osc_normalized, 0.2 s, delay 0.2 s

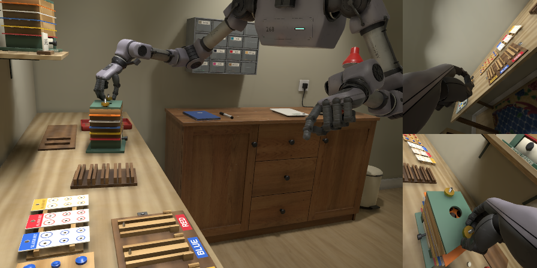R 498 -530 190, -1 -1 -100, 100 4 -1, 30, tips 15 24 124, 22 68 125, 5 69 125, -11 40 63, -27 37 58. L 471 387 220, 43 30 -86, -90 25 -36, 0, tips 32 -78 94, 26 -110 121, 5 -40 64, -11 -38 59, -27 -36 54. Base. Camera 1123 659 396, -68 -69 -26, -72 69 5

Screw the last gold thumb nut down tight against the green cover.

[-0.006, -0.008, 0.001, 0.008, 0.000, 0.626, 0.45, 0.002, 0.024, 0.000, 0.002, -0.001, 0.000, 0.000, -0.021, -0.001, 0.000, -0.001, 0.006, 0.000, 0.000, 0.000, 0.000, 0.000, 0.000, 0.000, 0.000, 0.000, 1.00, 0.000, 0.000, 0.000, 0.000, 0.000, 0.000, 0.000, 0.000, 0.000, 0.000, 0.000, 0.000, 0.000, 0.000, 0.000, 0.000, 0.000, 0.000]
